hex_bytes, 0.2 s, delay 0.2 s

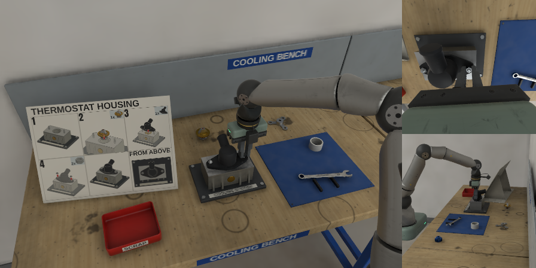R 131 704 714, 0 100 0, 95 0 33, 12. Camera 1657, -1 66 75, 100 1 0

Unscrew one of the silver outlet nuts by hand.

80080080080080080BC0D
